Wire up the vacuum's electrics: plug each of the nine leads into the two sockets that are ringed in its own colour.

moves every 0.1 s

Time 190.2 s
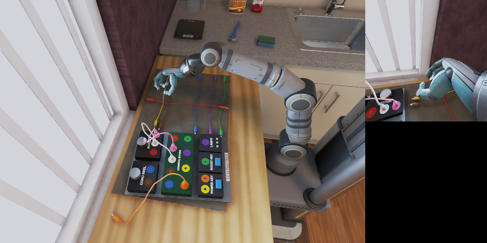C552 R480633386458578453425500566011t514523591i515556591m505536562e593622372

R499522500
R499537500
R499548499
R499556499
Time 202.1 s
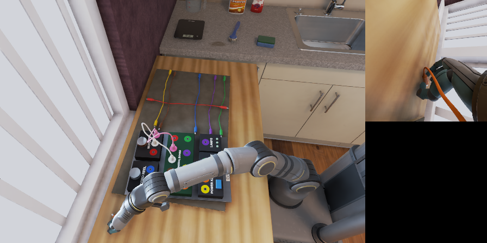C552 R448679293453583531446500416010t514524591i515556591m505536562e556644327

hold
Ri500495500
Ri500495500
Rt500501500
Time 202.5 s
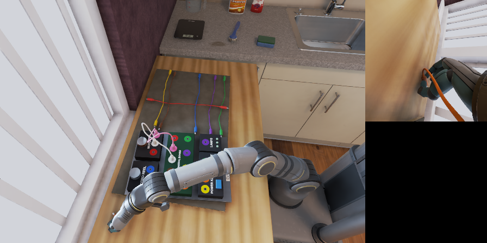C552 R448679293453583531446500416003t514528591i515550592m505536562e556644327

Rt500497500i500499500
Rt501500498i501498498
Rt501503497i501496497m500500498
Rt501505497i501495497m500500497
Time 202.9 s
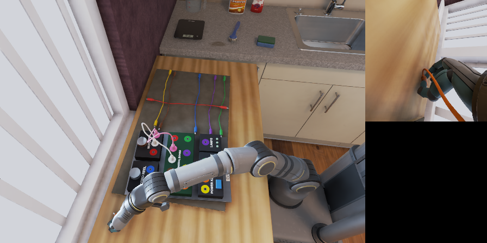C552 R448679293453583531446500416002t515527589i516548591m505536561e556644327

hold
Rt500505499i501494498m500500497
Rm500500497
Rt500506498
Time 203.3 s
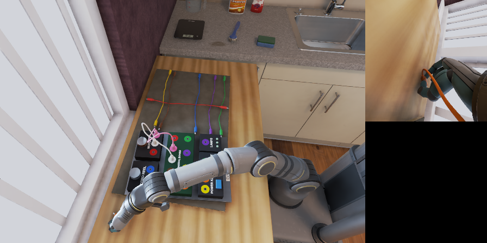C552 R448679293453583531446500416002t515527590i516547591m505536558e556644327

Ri501494497m500500497
hold
Rt501505498i501495498
Rt500502499i500498499m500500501
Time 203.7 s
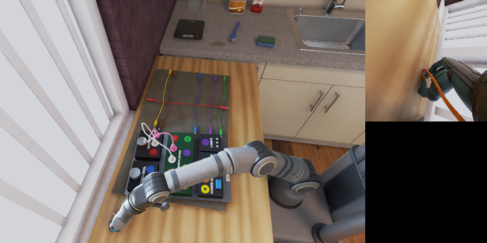C552 R448679293453583531446500416002t514527590i516547592m505536555e556644327

Rt500499500i500501500
Rt500498500i500502500
Rt500497500i500503500
Rt500497500i500503500
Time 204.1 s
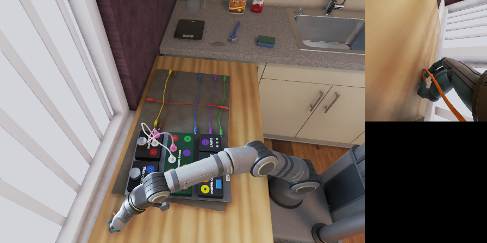C552 R448679293453583531446500416005t514525590i516550592m505536556e556644327

Rt500496500i499506500m500500501
Rt500498500m500500503
Ri499504500m500500504
Rm500500504
